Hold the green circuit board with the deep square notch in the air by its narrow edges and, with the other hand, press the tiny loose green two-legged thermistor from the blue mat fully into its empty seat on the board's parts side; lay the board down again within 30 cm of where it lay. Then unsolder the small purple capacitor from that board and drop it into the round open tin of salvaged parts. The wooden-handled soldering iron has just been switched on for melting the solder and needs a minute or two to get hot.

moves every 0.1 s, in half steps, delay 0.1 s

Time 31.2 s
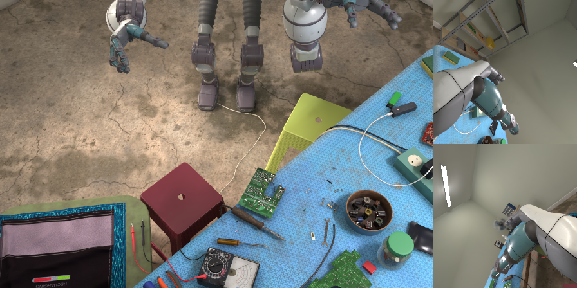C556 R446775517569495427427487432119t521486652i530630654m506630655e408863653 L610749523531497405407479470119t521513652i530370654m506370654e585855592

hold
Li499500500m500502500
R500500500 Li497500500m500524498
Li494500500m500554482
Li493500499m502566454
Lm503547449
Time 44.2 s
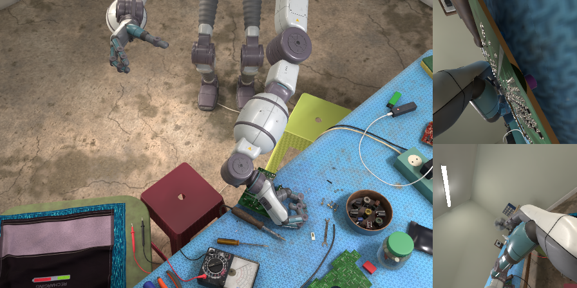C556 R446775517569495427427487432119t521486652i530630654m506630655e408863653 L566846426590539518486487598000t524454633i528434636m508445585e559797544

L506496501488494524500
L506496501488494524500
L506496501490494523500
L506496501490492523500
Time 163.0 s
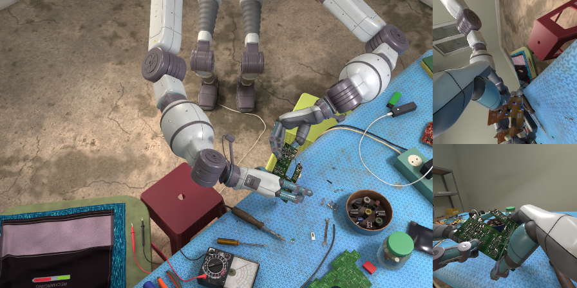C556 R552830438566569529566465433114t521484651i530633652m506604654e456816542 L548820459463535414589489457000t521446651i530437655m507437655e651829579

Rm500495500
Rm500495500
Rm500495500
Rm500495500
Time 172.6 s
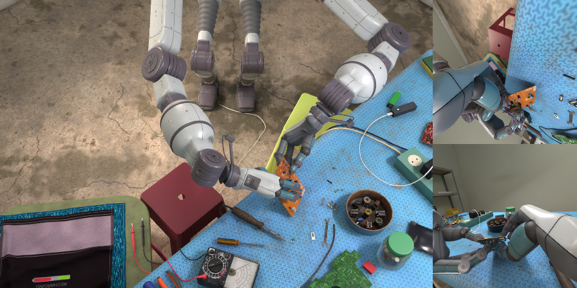C556 R552830438566569529566465433032t521532653i529584655m506584654e456816542 L554828451470523407570439462000t519452653i525436654m505435654e651824577

hold
hold
hold
Li503521490m502509496
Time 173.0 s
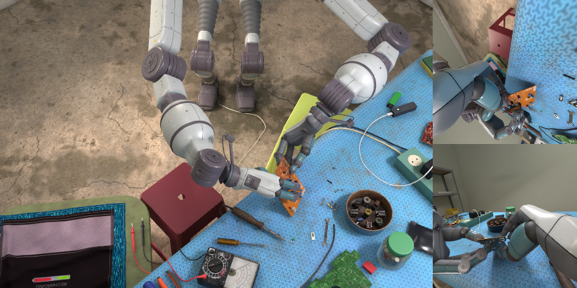C556 R552830438566569529566465433032t521532653i529584655m506584654e456816542 L554828451470523407570439462000t519452653i525436654m505435654e651824577

hold
hold
Rt500498500i500502500m500502500 Lt503470487i497518492
Rt500495500i500505500m500505500
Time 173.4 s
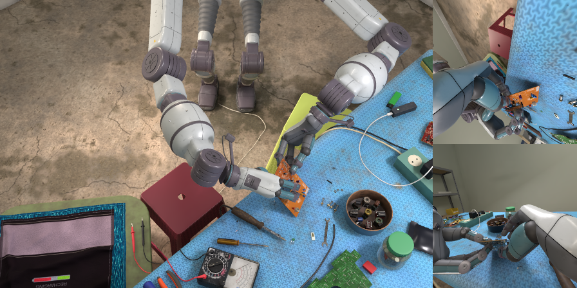C556 R552830438566569529566465433032t521532653i529584655m506584654e456816542 L554828451470523407570439462000t522452653i533437654m506434655e651824577

R498502502t500491500i500508500m500508500
Rt500489500i500510500m500510500 Li499520491m500511494
R500500500t500489500i500511500m500511500
Rt500489500i500511500m500511500
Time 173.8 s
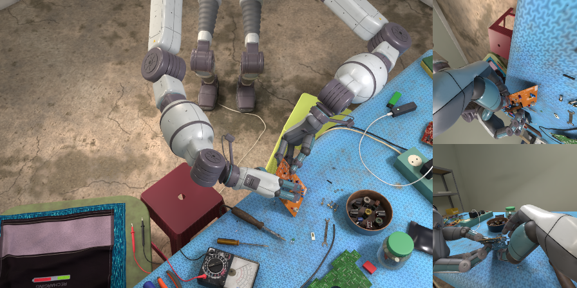C556 R551830438566569529566465433056t521520653i529596655m506596654e456816542 L554828451470523407570439462000t520452653i525435654m505435654e651824577

Rt500489500i500511500m500511500 Li503522490m501509496
Rt500489500i500511500m500511500
Rt500489500i500511499m500511500
Rt500488500i500511499m500511500 Li497519491m501510494
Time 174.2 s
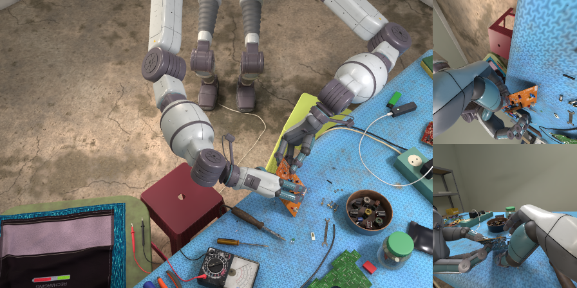C556 R552830439566569529566465433080t521508653i530609655m506609654e456816542 L554828451470523407570439462000t522452653i532436654m505435655e651824577

Rt500488500i500511500m500511500
Rt500489500i500508501m500511500 Li494516492
Rt501490499i500510500m500511500 Li491513494
Rt501493499i500507499m500508500 Li493516492m502512494
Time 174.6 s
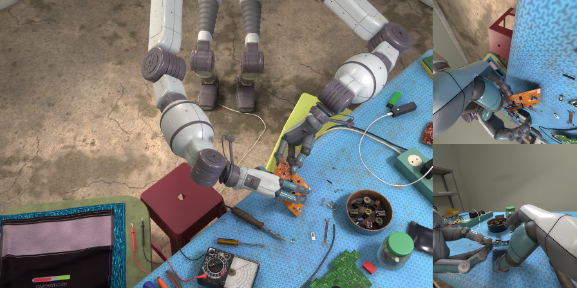C556 R552830439566569529566465433109t521493653i530622655m506623655e456816542 L554828451470523407570439462000t520452653i532436654m504434654e651824577

Lt506471488i499520491m502511495
hold
Lt507471488i503521491
hold
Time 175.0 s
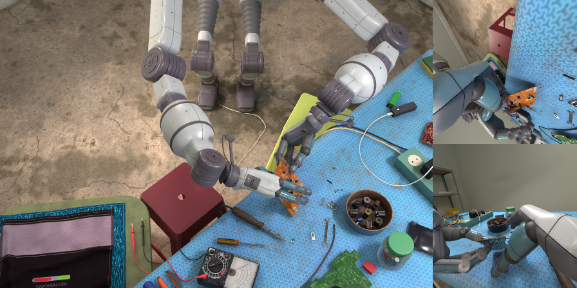C556 R552830439566569529566465433119t522488652i530628654m506629655e456816542 L554828451470523407570439462000t519452653i525436654m505435654e651824577

R498498500
R491494494 L501498504
R484486489 L503496507
R475478483 L508492512
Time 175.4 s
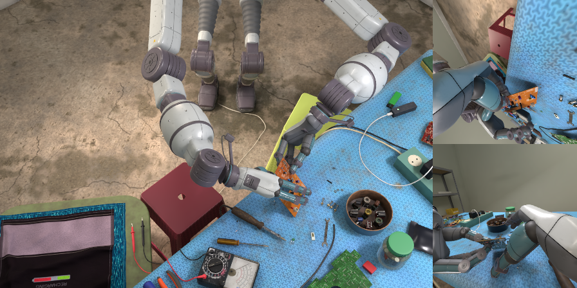C556 R550829438566569529566465433119t522488652i530628654m506629655e456815541 L554828452470523407570439462000t520452653i530436655m505435654e652824577

R463472479 L509490516
R448462472 L509488518
R439456469500506498500 L507490518
R448468483505516493500 L508492514
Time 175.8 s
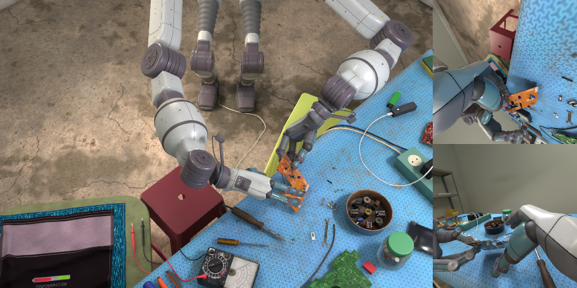C556 R541822433567569529565465433119t522488652i530628654m506629655e455807539 L556826455470523407570439462000t520452653i530436655m505435654e654822580

R464490500510526488500 L505494507502500502500
R481504515513530484500e408590536 L506490499508498512500
R490508523511530482500e413586541 L511488494515498521500
R495508528512530480500 L514486492516498523500
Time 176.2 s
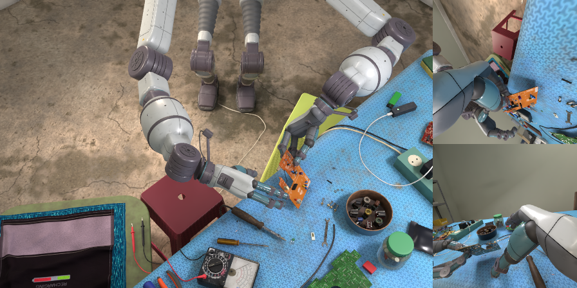C556 R535819433578559519546466418119t522488652i530628654m506629655e438822546 L558824456469526408575447460000t520452653i530436655m505435654e655822581

R495510526512530480500 L514486492516496523500
R497512526511530482500 L512486492518496526500
R502512525511530482500 L512486492518498526500
R512512524511532482500 L512486492516498525500
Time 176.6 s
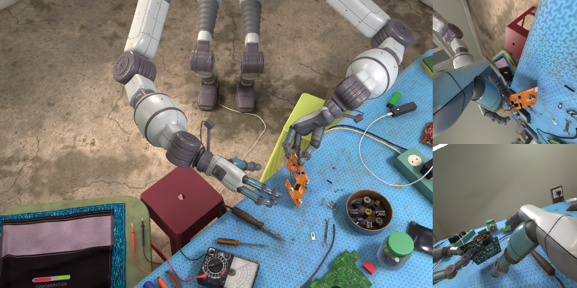C556 R535820437587549506524468408119t522488652i530628654m506629655e424834554 L560821455467531411583465456000t520452653i530436655m505435654e654824580

R520514522511530482500 L512484492516496523500
R525514521511526484500 L512488492515496521500t507470487i499519490
R527516517511524486500 L512488492513496521500
R533516520509524485500 L511490494515498521500e498506502
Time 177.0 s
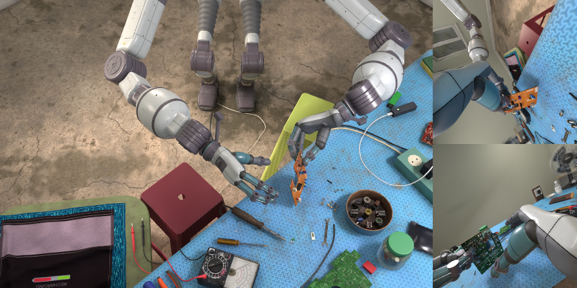C556 R539823441592538490500474403119t522488652i530628654m506629655e420840559 L563818453463536414588484455000t520452653i528436654m505435654e653826580

R535516519509526483500 L513488494516498523500e498504500
R532518516511528484500 L514486492516496523500i502521491
R532520516511530484500 L512488492516496523500
R528516513511528486500 L509490494513498519500
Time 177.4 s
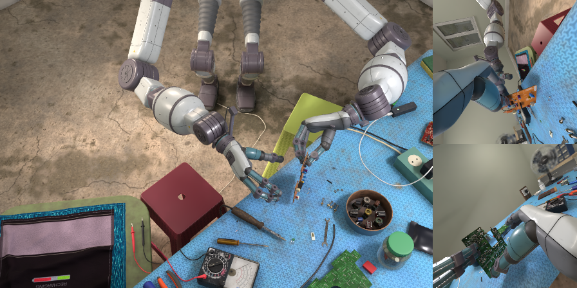C556 R546826444592527472476483404119t522488652i530628654m506629655e437861569 L566816452458540419590507457000t522452653i533436654m505435654e652827580

R522516512508522489500 L505494497t504470487i496518491m501510494
R513510506505516493500
R506506503 L500500500498498502500
hold
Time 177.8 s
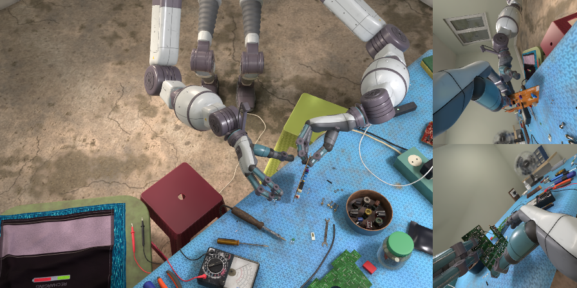C556 R549827446590523463465489407119t522488652i530628654m506629655e451870576 L566815451456540419590512457000t523452653i533436654m505435654e652828580

L500500500500500500500
R502502500
hold
Rm500499500
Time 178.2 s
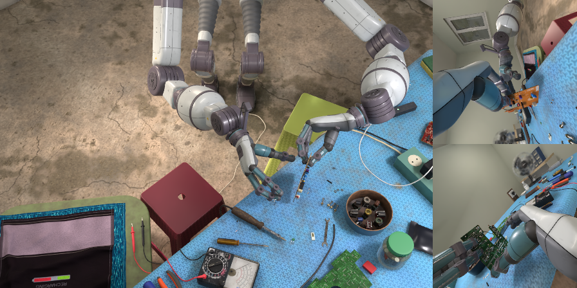C556 R550827446590523463464489407119t522488652i530628654m506629655e452871576 L566815451456540419590512458000t523452653i533436654m505435654e652828580

Rt500499500i498501500m500482499
Ri495501499m501451484
Ri493501499m502434457
Rm503449444
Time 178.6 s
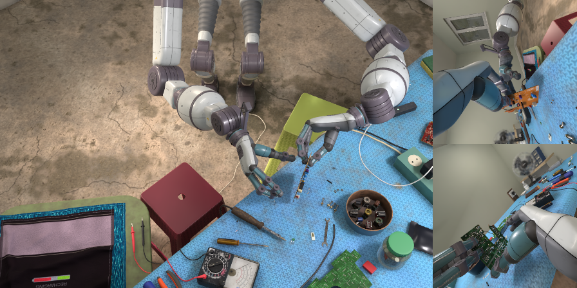C556 R550828446590523463464489407102t522487652i526627654m506591646e452871576 L566815451456540419590512458000t523452653i533436654m505435654e652828580

Ri497503499m502477458
Rt500499500
Rm500499494
hold
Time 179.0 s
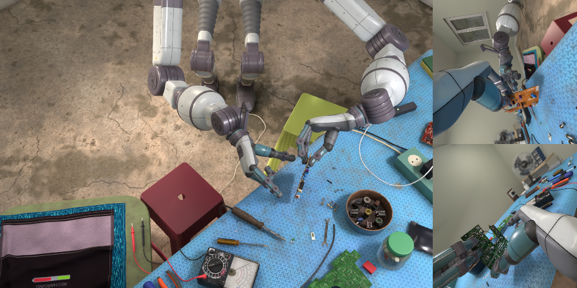C556 R550828446590524463464489407086t522486652i522629653m508555594e452871576 L566815451457540419590512458000t523452653i533436654m505435654e652828580

hold
hold
hold
Li495519491m502511494
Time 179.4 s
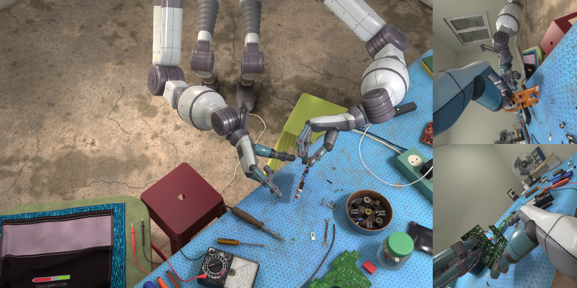C556 R550828446590524463464489407086t522486652i522629653m508554593e452871576 L566815451457540419590512458000t523452653i533436654m505435654e652828580

hold
hold
hold
hold
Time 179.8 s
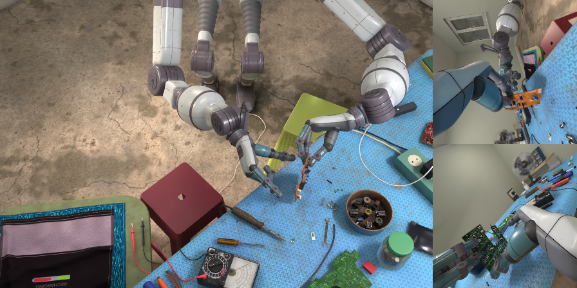C556 R550828446590524463464489407086t522486652i522629653m508554593e452871576 L566815451457540419590512458000t523453653i538439653m507434655e652828580

hold
Lt504469487i490517491m500513493
hold
hold
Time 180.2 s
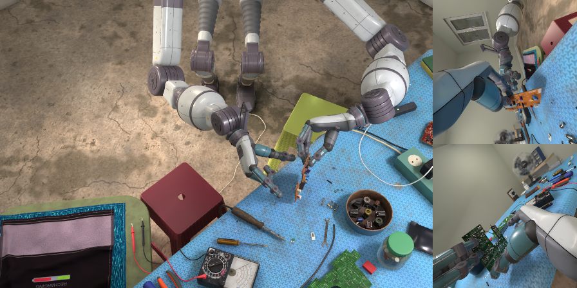C556 R550828446590524463464489407086t522486652i522629653m508554593e452871576 L566815451457540419590512458000t523453653i536438654m506434655e652828580

hold
hold
Lt506469487i493519491
hold
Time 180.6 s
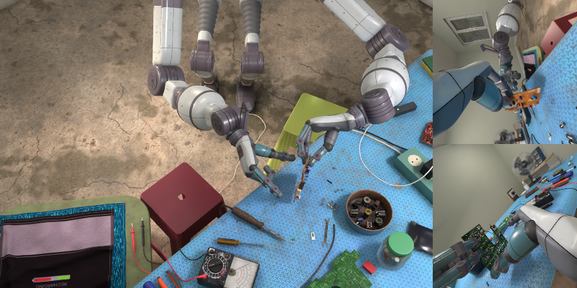C556 R550828446590524463464489407086t522486652i522629653m508554593e452871576 L566815451457540419590512458000t522453653i535438654m505434655e652828580

hold
hold
hold
hold
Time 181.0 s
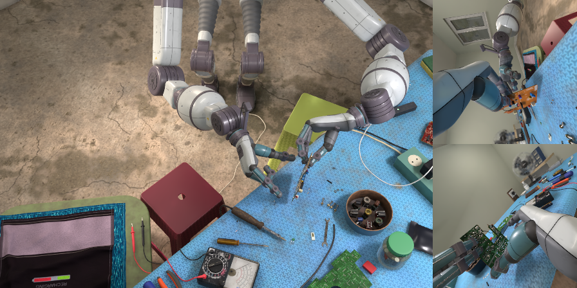C556 R550828446590524463464489407086t522486652i522629653m508554593e452871576 L566815451457540419590512458000t522452653i529435655m505436654e652828580

hold
hold
hold
hold
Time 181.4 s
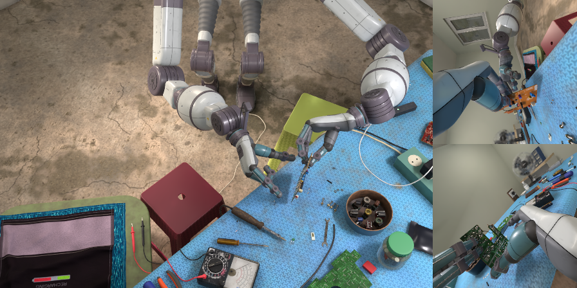C556 R550828446590524463464489407086t522486652i522629653m508554593e452871576 L566815451457540419590512458000t522452653i529435655m505436654e652828580

hold
hold
hold
hold
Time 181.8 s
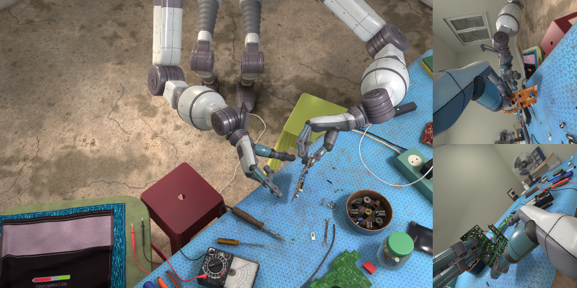C556 R550828446590524463464489407086t522486652i522629653m508554593e452871576 L566815451457540419590512458000t522452653i529435655m505436654e652828580

Lt505470487i499521490
hold
hold
R509504496500498498500
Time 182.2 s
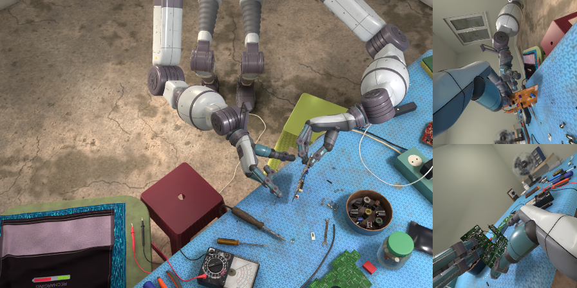C556 R550828446590524463464489407086t522486652i522629653m508554593e452871576 L566815451457540419590512458000t523452653i531436655m505435654e652828580

R519506493501498494500
R521508494501498494500
R519508495501498496500
R513506494501498496500 L500500500
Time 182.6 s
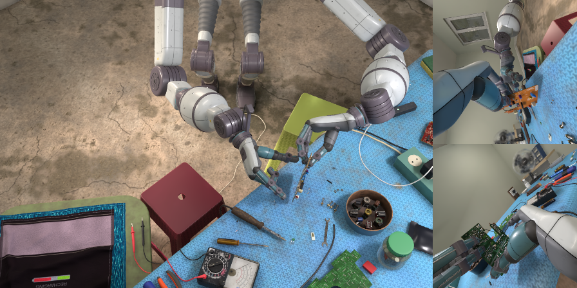C556 R553829444591521464465491407086t522486652i522629653m508554593e455870575 L566815451456540419590512458000t523452653i532436655m505435654e652828580

R513504496501498496500
R511502498500498498500
R507502497
R502502498
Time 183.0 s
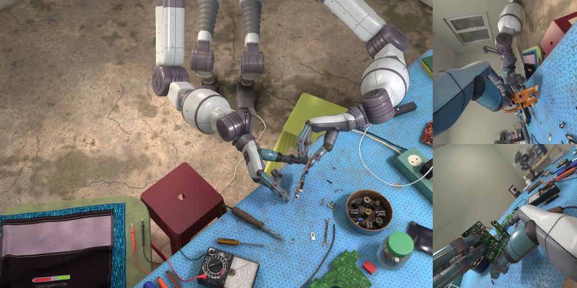C556 R556829444592519466467492406086t522486652i522629653m508554593e456870575 L566815451457540419590512458000t523452653i532436655m505435654e652828580

hold
hold
hold
hold
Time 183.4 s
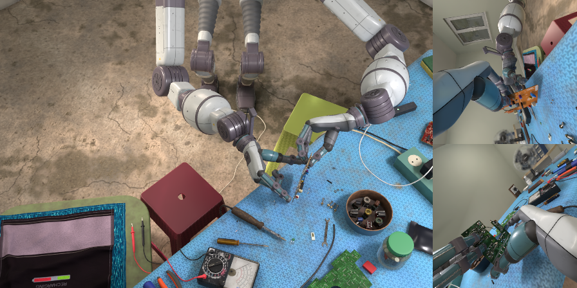C556 R556830444592519466467492406086t522486652i522629653m508554593e456870575 L566815451456540419590512458000t523452653i532436655m505435654e652828580

hold
hold
hold
hold
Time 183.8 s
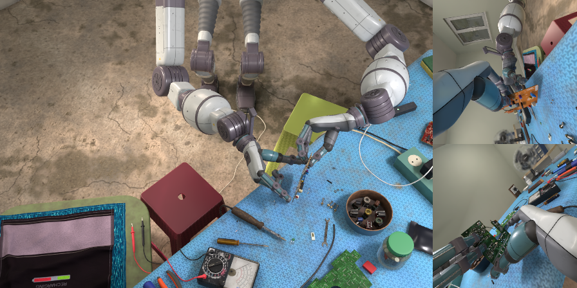C556 R556830444592519466467492406086t522486652i522629653m508554593e456870575 L566815451456540419590512458000t523452653i532436655m505435654e652828580

hold
hold
hold
hold
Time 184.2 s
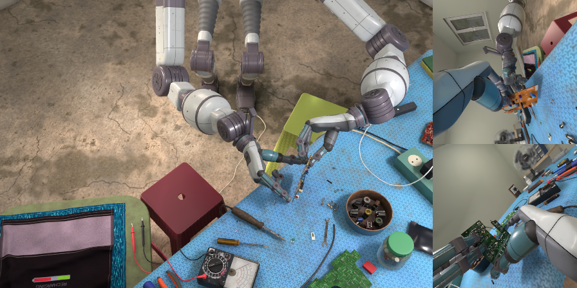C556 R556830444592519466467492406086t522486652i522629653m508554593e456870575 L566815451456540419590512458000t523452653i532436655m505435654e652828580

Lt504470487i497522489
hold
hold
Li499521490
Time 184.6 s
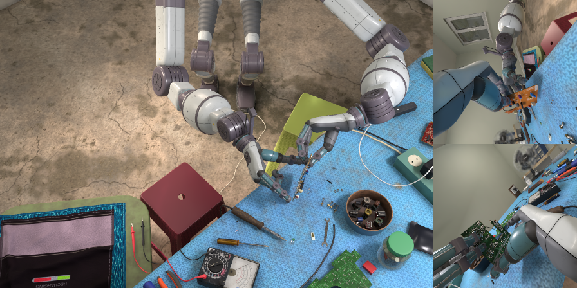C556 R556830444592519466467492406086t522486652i522629653m508554593e456870575 L566815451456540419590512458000t522452653i530436654m505436654e652828580

hold
hold
Li501520491
hold
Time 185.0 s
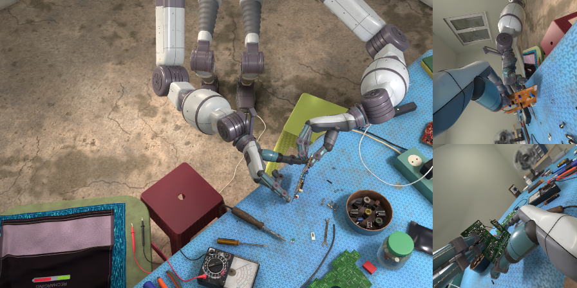C556 R556830444592519466467492406086t522486652i522629653m508554593e456870575 L566815451456540419590512458000t521452653i527436654m505436654e652828580

hold
R506500501502500498500
R514500500 Lt505473489i502518492m501509495
R521502498502502500500 Lt504475490i502517492
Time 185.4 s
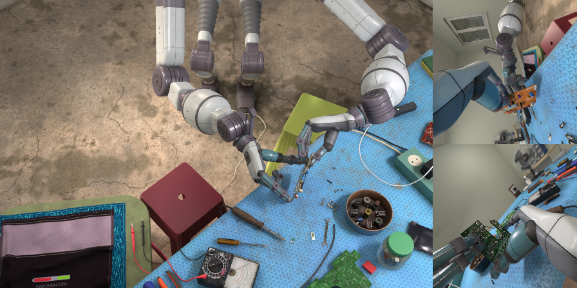C556 R557830444592519466467493406086t522486652i522629653m508554593e457870575 L566815451457540419590512458000t521452653i527435654m505436654e652828580

R521504494502502500500e517494495 Lt504477491i502516493m501508496
R518504493e511492494 Lt503478492
R511502494e509496496
Lt502479492m501508496
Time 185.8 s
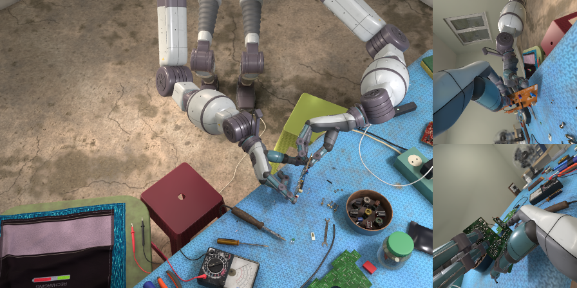C556 R561830443592519465466494406086t522486652i522629653m508554593e461869574 L566815451457540419590512458000t522452653i531436654m506435654e652828580

R502500498 Li497516493
hold
Lt502479492i498515493m501507496
Li500515494
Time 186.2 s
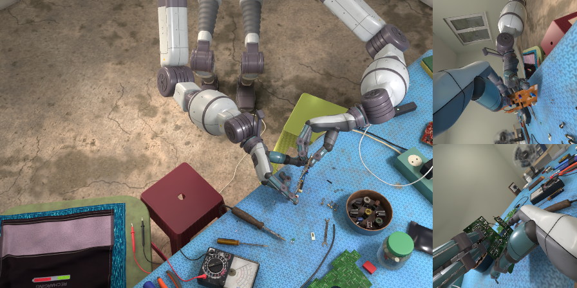C556 R561830442592519465466494406086t522486652i522629653m508554593e461869574 L566815451456540419590512458000t522452653i529435654m506436654e652828580

Li500514494
hold
hold
hold
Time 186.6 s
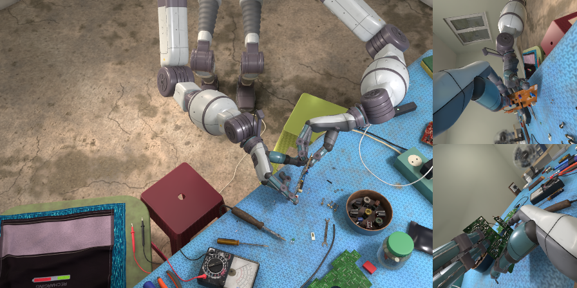C556 R561830442592519465466494406086t522486652i522629653m508554593e461869574 L566815451456540419590512458000t522452653i528435654m507435654e652828580

hold
hold
hold
Lt502480493
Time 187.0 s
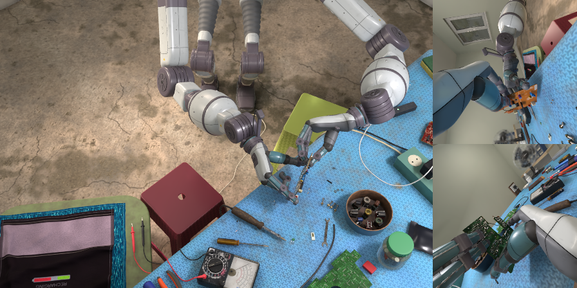C556 R561830442592519465466494406086t522486652i522629653m508554593e461869574 L566815451456540419590512458000t522452653i528435654m507435654e652828580

hold
hold
Rt499503501i499492502
Rt499507502i499489502
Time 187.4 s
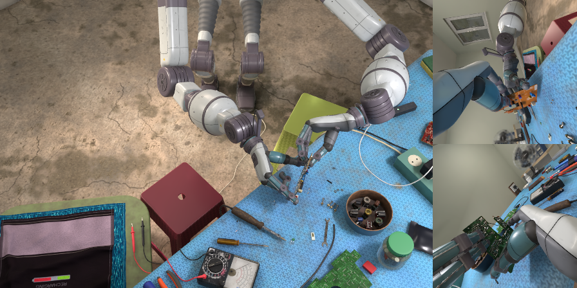C556 R561830442592519465466494406086t522486652i522629653m508554593e461869574 L566815451456540419590512458000t521452653i528435654m507435654e652828580

hold
R500502500i500499500
Rt500510502i501490502m500500498
Rt500523504i501476503m500499496
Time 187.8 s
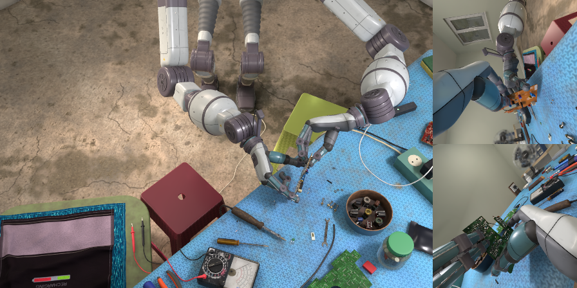C556 R561831442592519465466494406077t522491653i521622654m508554593e461869574 L566815451456540419590512458000t521452653i528436654m507435654e652828580

Rt500533504i502464503
Rm500500496
Rt499534503i503465501m500500496
Ri503466501m500500496 L500500500
